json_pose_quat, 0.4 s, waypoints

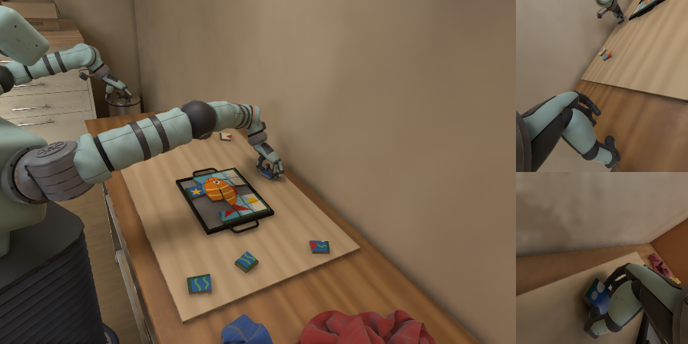R 667 -439 14, 0 0 -100, -16 -99 0, 25, tips 13 14 90, 13 65 91, 5 37 59. L 653 237 76, -1 -1 -100, -62 78 0, 27, tips 13 -12 91, 13 -66 92, 6 -37 62. Base. Camera -194 -832 627, 75 38 -54, 50 -86 10
{"right": {"position": [0.667, -0.439, 0.014], "rotation": [0.002, -0.997, 0.081, 0.000], "gripper": 0.025, "thumb": [0.013, 0.014, 0.090], "index": [0.013, 0.065, 0.091], "middle": [0.005, 0.037, 0.059]}, "left": {"position": [0.653, 0.237, 0.076], "rotation": [0.004, 0.330, -0.944, 0.002], "gripper": 0.027, "thumb": [0.013, -0.012, 0.091], "index": [0.013, -0.066, 0.092], "middle": [0.006, -0.037, 0.062]}, "base": [0.000, 0.000, 0.000]}

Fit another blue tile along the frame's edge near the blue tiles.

{"right": {"position": [0.667, -0.439, 0.020], "rotation": [0.002, -0.997, 0.080, -0.001], "gripper": 0.010, "thumb": [0.013, 0.019, 0.090], "index": [0.014, 0.059, 0.089], "middle": [0.005, 0.037, 0.055]}, "left": {"rotation": [0.004, 0.330, -0.944, 0.003], "thumb": [0.012, -0.013, 0.091], "index": [0.013, -0.065, 0.092]}, "base": [0.000, 0.000, 0.001]}
